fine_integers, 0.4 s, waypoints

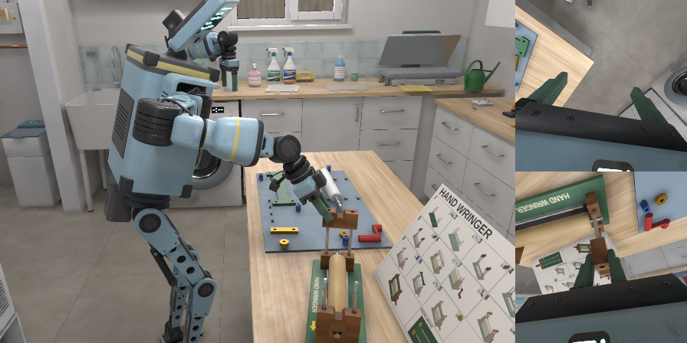R 240 -684 181, 46 -34 -82, 60 80 0, 23. L 388 304 335, 0 0 -100, 0 100 0, 110. Base. Camera -334 -1443 689, 41 83 -38, 89 -45 -1
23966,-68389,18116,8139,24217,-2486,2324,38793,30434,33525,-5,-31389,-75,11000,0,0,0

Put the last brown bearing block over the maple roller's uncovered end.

23968,-68400,12642,8138,24221,-2477,25,38769,30392,33536,-6,-31388,-79,11000,-20,-15,1
